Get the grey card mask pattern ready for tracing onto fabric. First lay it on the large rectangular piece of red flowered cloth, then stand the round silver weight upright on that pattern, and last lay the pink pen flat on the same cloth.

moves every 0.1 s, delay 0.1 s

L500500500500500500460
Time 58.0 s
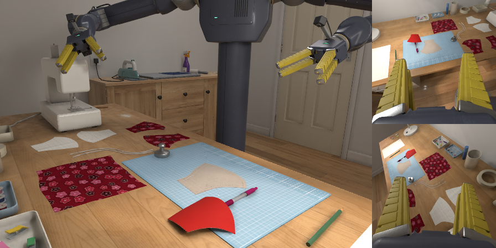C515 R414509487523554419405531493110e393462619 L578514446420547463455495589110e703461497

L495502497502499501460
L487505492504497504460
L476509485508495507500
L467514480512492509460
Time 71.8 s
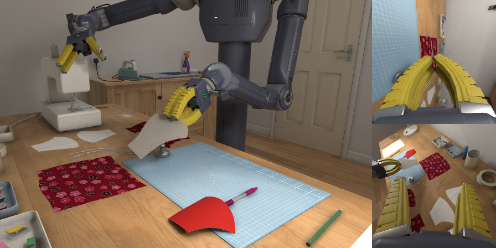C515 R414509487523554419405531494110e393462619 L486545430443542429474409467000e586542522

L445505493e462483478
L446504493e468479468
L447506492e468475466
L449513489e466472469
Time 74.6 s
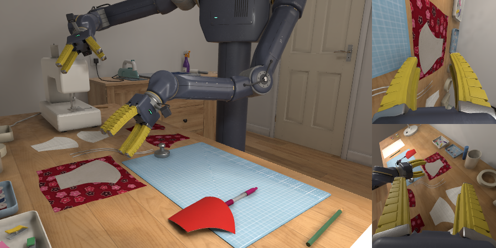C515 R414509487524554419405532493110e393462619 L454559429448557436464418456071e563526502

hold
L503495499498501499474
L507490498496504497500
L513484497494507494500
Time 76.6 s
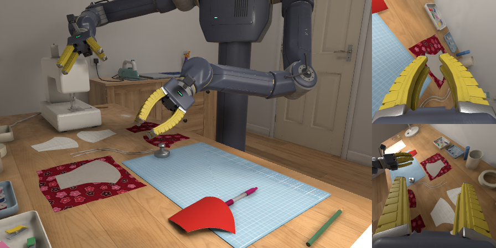C515 R417510485526551418406534491105e391458617 L479546417442550435429430510025e596522479

R539514481490496490460 L528502481488511491500
R545517478488497488460 L527502482488510491500
R546518477487498487469 L528502482488510491500
R546519477488501488500 L528501482488510491500
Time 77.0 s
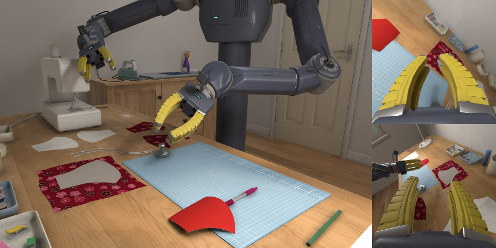C515 R433515477536533413413545481065e395476611 L491546409439546436424444533025e610515471

R499500500500500500500 L496501502502499501500
hold
hold
L502501498500499500500
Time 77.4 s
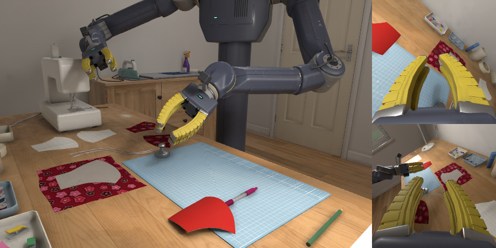C515 R433515477536533413413545481050e395476611 L490546409439546436424443531025e609515471

L499500501
R499500500
R503496499499500500500 L505500497498501499500
R506489498498500500500 L509501494496503497500
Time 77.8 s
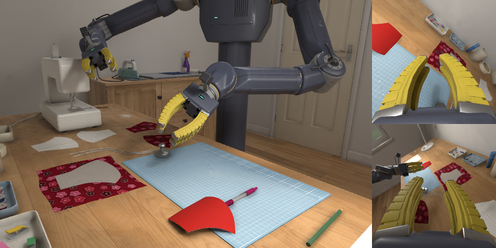C515 R434514477536532413413545481050e395475611 L491546409439546436424444532025e610515471

R511486497498500500500 L517501488493506494500
R515487496497500500500 L523502485490508492500
R517491496497500499500 L527502482488509491500
R515494497498500499500 L528502482487509491500
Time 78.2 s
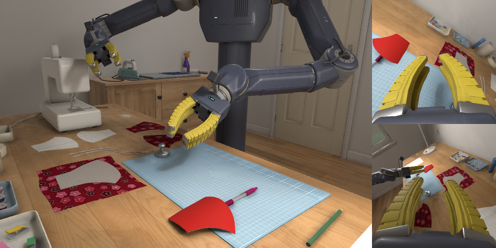C515 R440509475536529411413545479050e396477610 L500547403437544436422458547025e619510467

R508497498 L529501482487509491500
R503499499499500500500 L529502482488509491500
L528502482488509491500
L527503481487509490500
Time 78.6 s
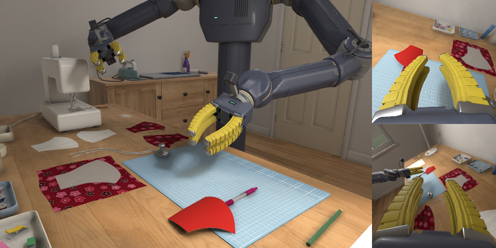C515 R442508475536528411413545479050e397481610 L512548395434540436426479563025e629503463

L526506482486509490500
L525510482487508492500
L523519480490505497500
L522527478494502502500
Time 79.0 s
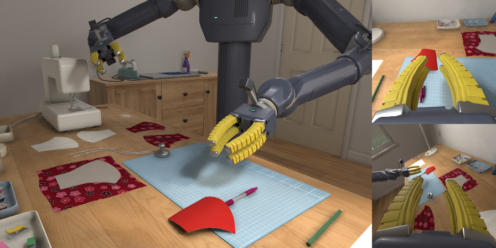C515 R442508475536528411413545479050e397481610 L523552387432536436432500573025e634502464

L517527483497500503500
L511521489498499503500
L505511495
hold
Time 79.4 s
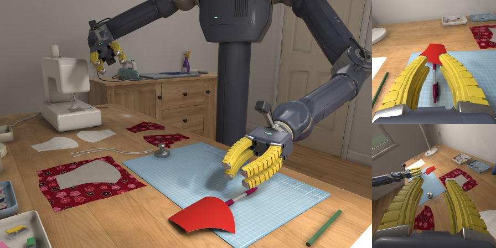C515 R441508475536528411413545479050e397481610 L528562382430531436432499574026e631513472

hold
hold
hold
hold
R502499499499500499500
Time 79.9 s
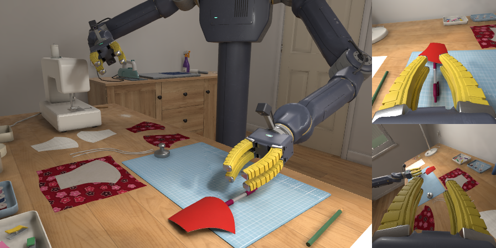C515 R442508475536528411413545479050e397481610 L528561382430531435432500573025e631513472

R505498497497499499500
R508497495496499499500
R509495494495499498500
R511494493493499497500e503508493
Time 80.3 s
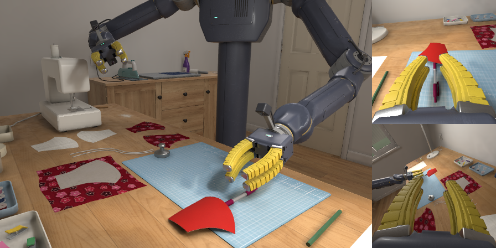C515 R445507473538522410414545475050e398483608 L528561382430531435432499573025e631513472

R512493491492499497500e504511492
R513493489491500497500e506515491
R512491488489501497500e507517489
R510491486489502496500e508518488
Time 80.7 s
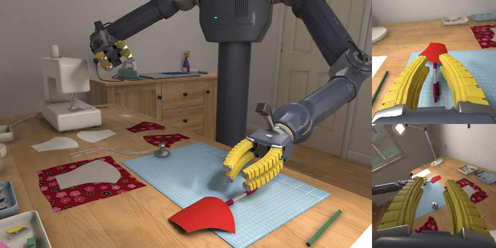C515 R450503468539508408417545468050e400489604 L528561382430531435432500573025e631513472

R508492485489504496500e509519487
R507493484489507497500e510520486
R504496483491509497500
R502500482492510497500
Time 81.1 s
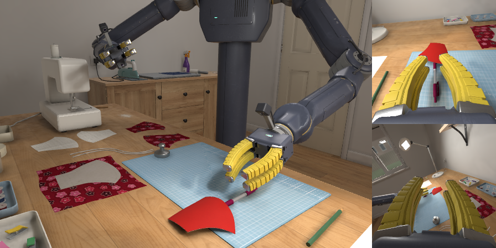C515 R453500461531492405416545469050e404497598 L528561382430531435432500573025e631513472

R500503481494512498500
R500508481496514499500e515521482
R499513481499515500500e517522482
R500520482503515501500e518521481
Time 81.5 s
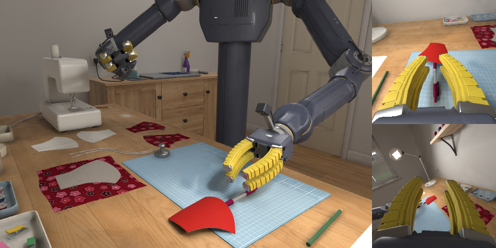C515 R453503453512485402412545483050e411506590 L528561382430531435432500573025e631513472

R502524483506514502500e517519480
R505529484508513503500e518518480
R507533486511512504500e519518480
R511537488514511505500e519516480
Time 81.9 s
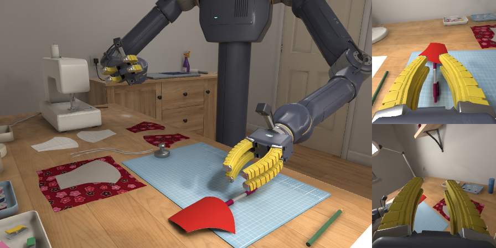C515 R454515446493497400409541505050e419514582 L528561382430531435432500573025e631513472

R515539490516508506500e519515480
R519540492518506507500e519514480
R521539495518504507500e518512481
R524537498518501507500e517510482
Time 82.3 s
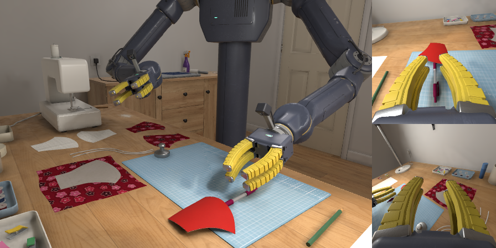C515 R462533443483520403407528522050e427521573 L528561382430531435432500573025e631513472

R525535500518499507500e516509484
R526532502518497507500e515508485
R526529503517496506500e514507486
R524525504515495505500e513506487
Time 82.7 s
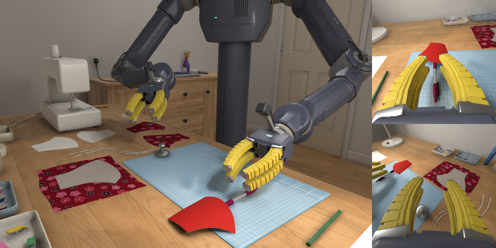C515 R473547443483542411404512524050e434524567 L528561382430531435432500573025e631513472

R522521505513495505500e511505489
R520517505511495504500e509504491
R516513504509496503500e507503492
R512509503506497503500e505502494
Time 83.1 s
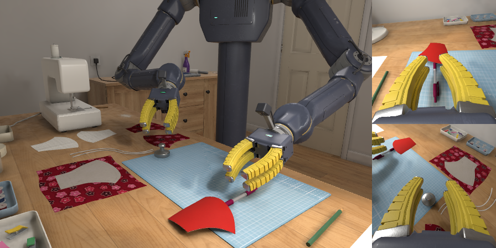C515 R481554445486555417402502518050e438526563 L528561382430531435432500573025e631513472

R508506502504497502500e503501496
R504504501
hold
hold
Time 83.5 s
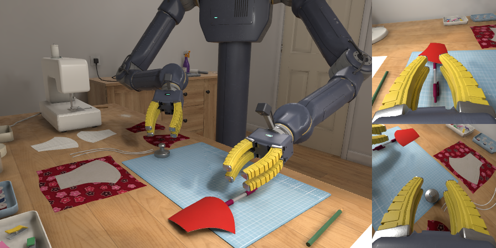C515 R484556446487557419401500515050e439526562 L528561382430531435432500573025e631513472

hold
R500506498
R500512495
R500517494
R500519494
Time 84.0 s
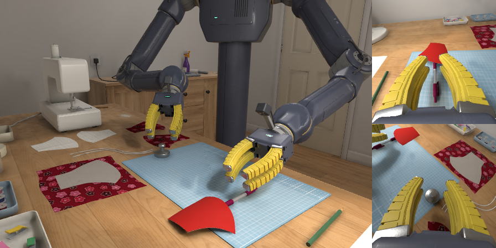C515 R484560444487557419401500515050e440527562 L528561382430531435432500573025e631513472

R499518496
R499514497
R499508499
R500502500
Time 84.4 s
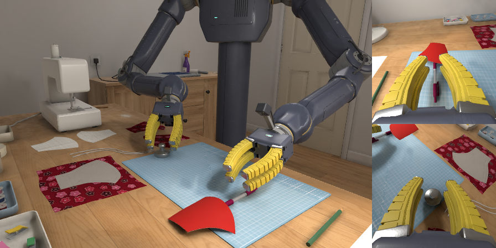C515 R483566443487557419401500515050e441528561 L528561382430531435432500573025e631513472

hold
R500500500501500500460
R500500500501500500460
R500500500500500500460
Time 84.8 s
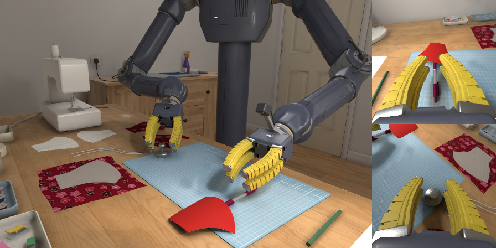C515 R483567443487558419401500515050e441528561 L528561382430531435432500573025e631513472

R500500500
hold
R500500500500500500460
R500500500500500500468
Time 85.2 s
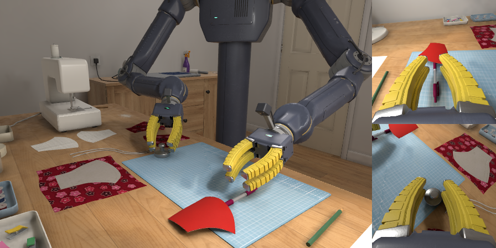C515 R483567443487558419401500515025e441528561 L528561382430531435432499573025e631513472

hold
hold
hold
hold
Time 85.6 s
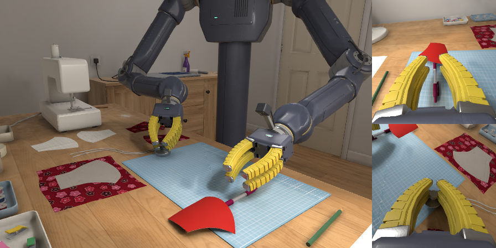C515 R483567443487558419401500515007e441528561 L528561382430531435432499573025e631513472

hold
R500498500
R500493500
R499487500
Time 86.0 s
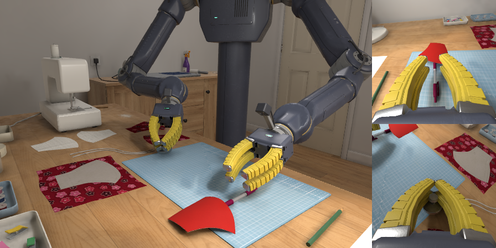C515 R483566443487558419401500515000e441528561 L528561382430531435432499573025e631513472

R497480498
R494476496
R493479495
R494486496
